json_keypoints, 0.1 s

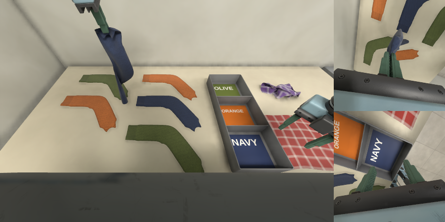R 328 -399 1000, -1 0 -100, -82 -58 0, 65. L 624 205 1185, 25 0 -97, -96 -10 -24, 3. Base. Head 0 54. Camera 166 0 1347, 59 0 -81, 0 -100 0
{"right": {"points": [328.6, -399.1, 1120.4, 362.7, -374.0, 1000.3, 293.1, -423.3, 1000.5]}, "left": {"points": [594.9, 204.8, 1301.7, 613.2, 203.5, 1182.5, 635.5, 205.8, 1188.2]}, "base": [0.0, 0.0, 0.000], "head": [0.001, 0.940]}

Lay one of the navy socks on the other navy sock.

{"right": {"points": [328.8, -399.1, 1120.3, 362.8, -374.0, 1000.2, 293.3, -423.4, 1000.4]}, "left": {"points": [609.4, 187.4, 1291.3, 634.0, 186.5, 1173.4, 653.8, 186.7, 1179.4]}, "base": [-0.1, 0.0, 0.000]}
